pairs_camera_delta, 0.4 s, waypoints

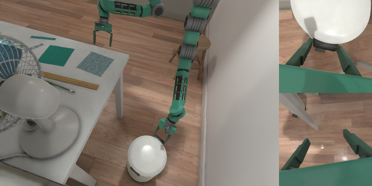R -270 -360 1101, -15 92 35, -99 -14 -5, 104. L 135 309 1025, -41 82 39, -78 -54 32, 74. Base. Camera 1356, 9 -58 -81

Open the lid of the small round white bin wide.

R: position x=+0 y=+0 z=-1 | L: position x=+3 y=-23 z=-32 rotation rx=+0.0 ry=-0.1 rz=+0.7 grip=-6 | base forward=+0 left=+0 turn_left=+0.0
